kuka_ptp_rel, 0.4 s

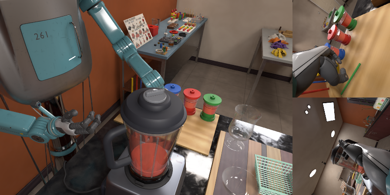R joints -15 13 -24 99 19 39 90, 382 -105 298, 46 73 51, 82 -57 8, 0, tips 65 95 80, 23 80 105, 5 84 111. L joints 32 16 -45 74 0 -113 97, 420 264 85, -28 7 -96, -28 -96 2, 9, tips 17 -30 106, 18 -64 108, 7 -43 74. Torso joints 569. Base. Camera 731 -441 651, -39 73 -56, 86 51 5

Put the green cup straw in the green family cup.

L: PTP_REL {A1 1.90, A2 -4.48, A3 2.63, A4 -10.39, A5 -0.59, A6 0.70, A7 5.53}
L: GRIP(8.7)
